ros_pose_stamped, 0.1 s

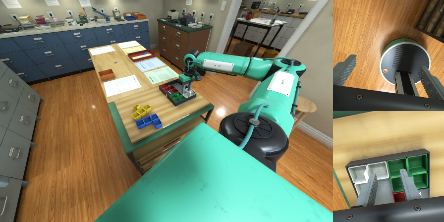R 450 -547 111, 0 0 -100, 19 98 1, 40. L 419 263 254, 0 0 -100, 0 -100 0, 110. Camera 111 -55 568, 49 -45 -75, -68 -73 0
right_pose: {position: {x: 0.4504, y: -0.5472, z: 0.1110}, orientation: {x: 0.097, y: 0.995, z: 0.002, w: 0.002}}
right_gripper: {position: 0.0400}
left_pose: {position: {x: 0.4190, y: 0.2627, z: 0.2535}, orientation: {x: -1.000, y: 0.000, z: 0.001, w: 0.001}}
left_gripper: {position: 0.1100}

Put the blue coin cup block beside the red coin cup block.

right_pose: {position: {x: 0.4535, y: -0.4842, z: 0.1109}, orientation: {x: 0.105, y: 0.994, z: 0.005, w: -0.002}}
left_pose: {position: {x: 0.4190, y: 0.2626, z: 0.2535}, orientation: {x: -1.000, y: 0.000, z: 0.001, w: 0.000}}
